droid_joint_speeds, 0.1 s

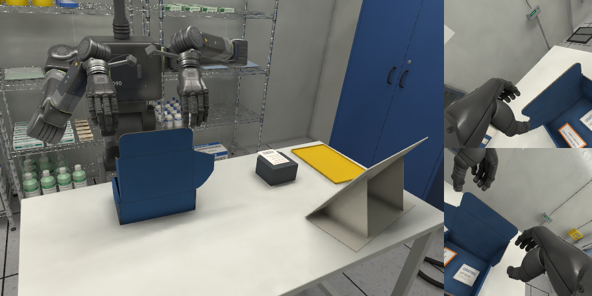R joints 60 13 -31 115 19 -115 37, 504 -107 296, 21 1 -98, 98 2 21, 49, tips 15 14 125, 21 79 126, 4 79 126, -12 79 122, -27 79 110. L joints 105 27 -86 83 73 -76 50, 588 86 324, 3 -1 -100, -99 14 -3, 61, tips 15 -7 125, 21 -84 126, 3 -84 125, -12 -82 122, -29 -86 110. Torso joints 348. Base. Camera 1394 -168 658, -81 37 -45, 39 92 6

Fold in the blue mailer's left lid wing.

[0.78, -0.17, -0.60, -1.16, 0.58, 0.33, 0.36, 0.49, 0.001, -0.022, 0.000, 0.000, 0.000, 0.000, 0.000, 0.000, 0.000, 0.000, 0.000, 0.000, -0.002, -0.014, -0.005, -0.26, 0.70, 0.10, 0.33, 0.20, 0.45, -0.81, 0.27, 0.000, 0.000, 0.000, 0.000, 0.000, 0.000, 0.000, 0.000, 0.000, 0.000, 0.000, 0.000, 0.000, 0.000, 0.000, -0.005, 0.000, 0.000, 0.00]
